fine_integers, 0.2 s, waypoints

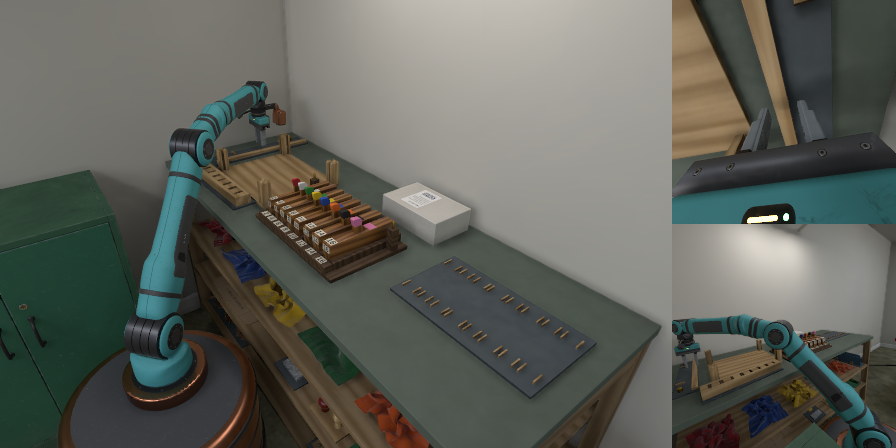R 979 -167 919, 0 0 -100, 78 63 0, 38. Base. Camera -887 -622 1610, 86 6 -51, 6 -100 -1
97927,-16667,91875,13491,28347,56,3800,0,0,0

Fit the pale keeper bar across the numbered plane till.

97829,-17460,89769,13657,28261,85,3800,-1,-3,4
